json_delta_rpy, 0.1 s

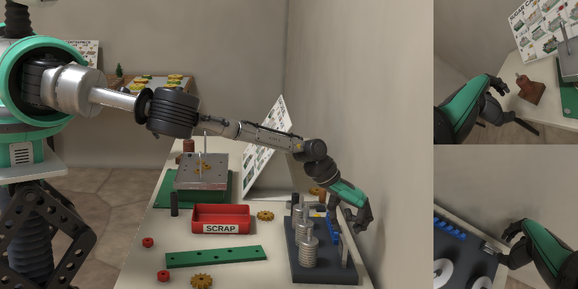R 607 -565 132, 0 2 -100, 81 -59 -1, 32, tips 15 23 124, 23 70 125, 6 70 125, -10 40 66, -21 39 59. L 563 358 125, 29 -1 -96, -96 0 -29, 43, tips 15 -17 125, 24 -76 125, 7 -76 125, -10 -40 66, -21 -39 60. Base. Camera -199 -1276 692, 50 81 -33, 85 -52 0

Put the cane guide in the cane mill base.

{"right": {"position": {"x": -0.5, "y": -0.3, "z": -1.6}, "grip": 0.33}}
